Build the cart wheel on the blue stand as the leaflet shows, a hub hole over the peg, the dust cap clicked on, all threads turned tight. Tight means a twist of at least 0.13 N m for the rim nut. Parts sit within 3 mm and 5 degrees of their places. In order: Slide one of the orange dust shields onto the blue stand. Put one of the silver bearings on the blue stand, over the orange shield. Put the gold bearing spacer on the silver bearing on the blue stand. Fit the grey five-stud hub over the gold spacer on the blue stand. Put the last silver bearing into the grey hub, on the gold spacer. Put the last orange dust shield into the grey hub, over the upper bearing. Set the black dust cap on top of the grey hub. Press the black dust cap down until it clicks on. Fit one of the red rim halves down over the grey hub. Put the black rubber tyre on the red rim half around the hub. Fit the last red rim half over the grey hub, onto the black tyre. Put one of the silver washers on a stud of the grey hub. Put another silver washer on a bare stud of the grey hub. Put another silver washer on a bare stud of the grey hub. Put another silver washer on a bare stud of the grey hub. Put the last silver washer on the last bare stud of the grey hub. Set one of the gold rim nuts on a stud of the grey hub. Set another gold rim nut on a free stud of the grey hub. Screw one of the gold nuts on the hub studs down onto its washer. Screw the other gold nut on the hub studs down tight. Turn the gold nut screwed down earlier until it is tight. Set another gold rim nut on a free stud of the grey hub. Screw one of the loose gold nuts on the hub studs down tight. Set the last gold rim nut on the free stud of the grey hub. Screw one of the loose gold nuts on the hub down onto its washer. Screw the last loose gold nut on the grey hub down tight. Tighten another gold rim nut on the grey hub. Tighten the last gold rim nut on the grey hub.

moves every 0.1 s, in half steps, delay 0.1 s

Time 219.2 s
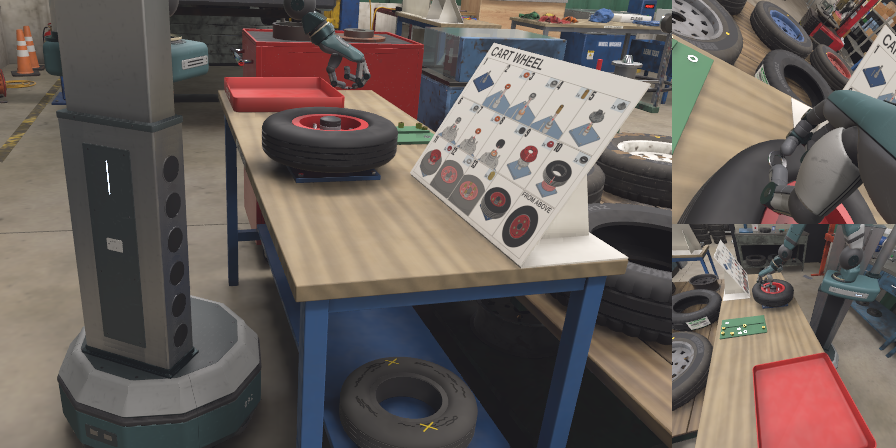C523 R506574633507600504598494479006t517531607i518561609m506545564e429449639

R478542428501520498500
R487546459
R495544481498504499500m500500501
R499528494t499500499i500497498
Rm500500502
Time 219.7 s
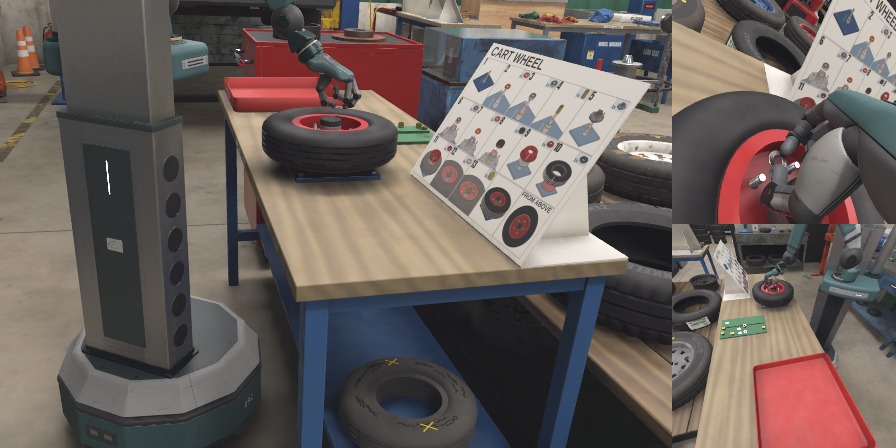C523 R503584621509600504594493467006t517531606i518561609m506544564e436454633

R498500499i500496498m500499503
hold
hold
R500506497497496497500
R498512496492494494500
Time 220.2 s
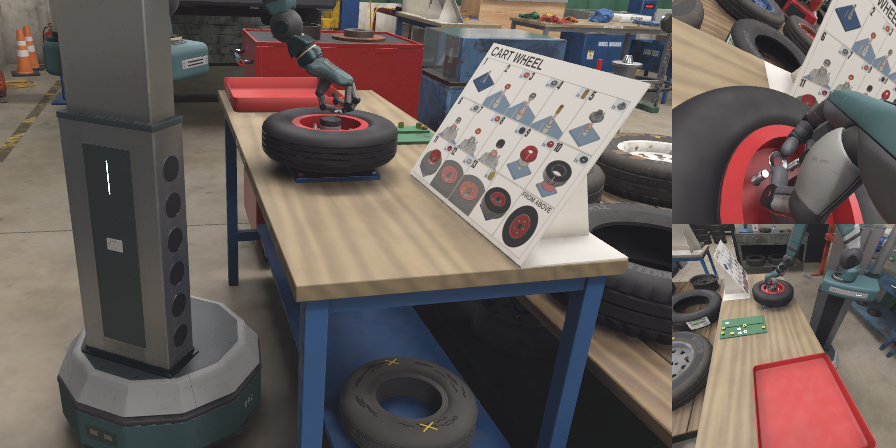C523 R503585621509600504594493467007t517530606i518560608m506543567e437454633

R497518497489492491500
R497518497488490490500
R498520499491492492500
R498520499495496493500
R500520500
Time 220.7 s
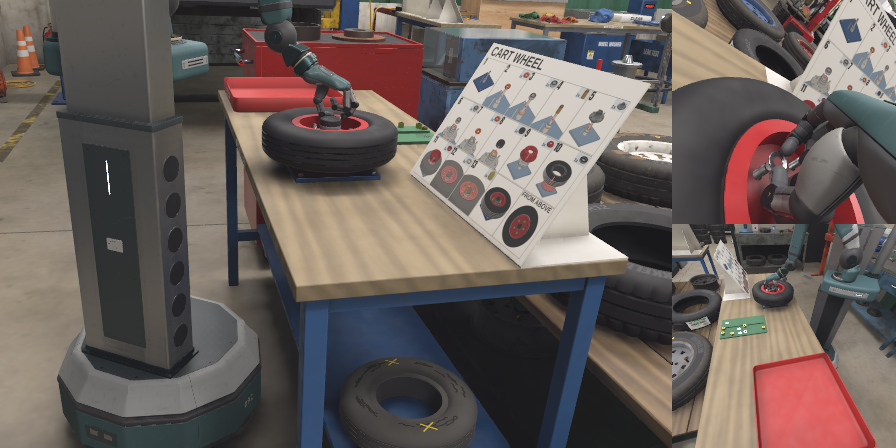C523 R502589620516599496595484475007t517530606i518560608m506543567e442458632

R500516500
R500510500
hold
R500502503
R500502503500498500500
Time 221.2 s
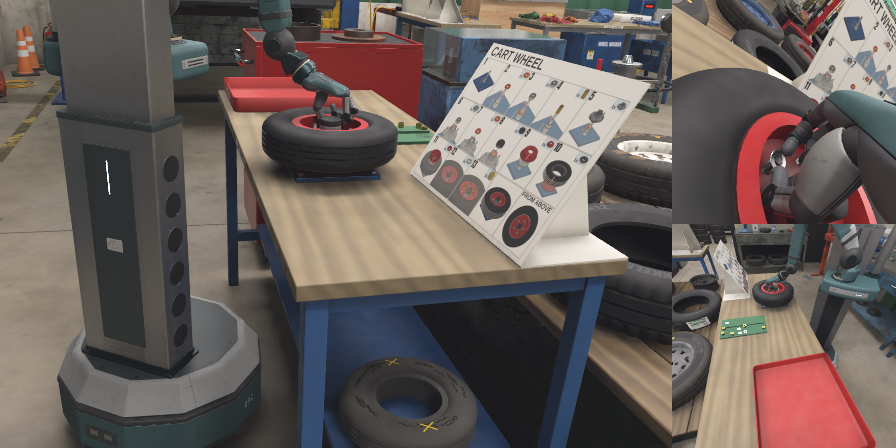C523 R502592620517598496595483475006t517531606i518560608m506543567e444460631

R500502503
hold
hold
Ri500498499
Ri500499500
